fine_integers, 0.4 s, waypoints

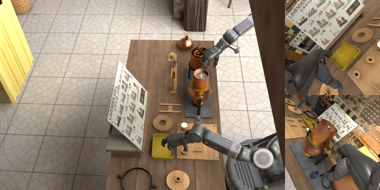R 392 -331 202, 17 5 -98, 94 30 18, 49, tips 15 3 124, 15 90 125, 6 43 74, -10 40 66, -21 39 59. L 661 150 125, 2 0 -100, -91 42 -2, 96, tips 15 12 123, 24 -106 124, 6 -106 125, -10 -41 66, -22 -39 59. Base. Camera 830 1100 1636, -1 -66 -75, -99 8 -5
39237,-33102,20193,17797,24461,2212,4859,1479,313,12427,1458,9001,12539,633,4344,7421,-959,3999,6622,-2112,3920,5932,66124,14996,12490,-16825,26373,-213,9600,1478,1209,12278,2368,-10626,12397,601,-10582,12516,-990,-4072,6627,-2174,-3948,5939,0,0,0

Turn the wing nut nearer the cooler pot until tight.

38675,-32184,20093,17371,24845,2223,3339,1487,323,12429,2160,7511,12624,634,4353,7467,-966,3942,6562,-2093,3909,5913,66081,15077,12516,-16830,26369,-229,9600,1483,1160,12330,2375,-10631,12394,608,-10602,12513,-993,-4069,6582,-2158,-3948,5945,19,-12,-1
